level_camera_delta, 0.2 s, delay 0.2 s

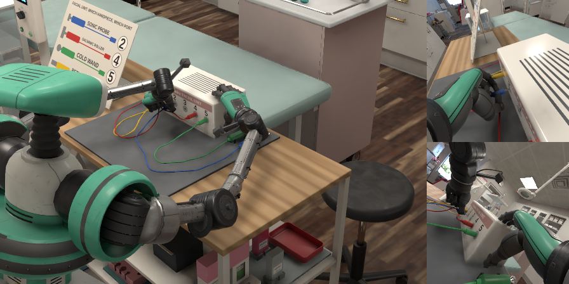R 3 940 1713, -28 66 70, -26 -75 61, 96, tips 15 -12 123, 21 106 124, 4 106 125, -13 107 122, -28 104 102. L -167 983 1803, 29 91 30, 70 1 -71, 0, tips 18 -36 106, 18 -57 108, 6 -45 63, -10 -43 56, -22 -42 51. Base. Camera 1037, -1 52 85, 100 2 0

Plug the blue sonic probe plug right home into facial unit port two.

R501516500496499499493t500500500i500486504m501480502r500500500l500500500 L505501505500500500499t501484491i503515490m500501500r500500500l500500500 B500500500
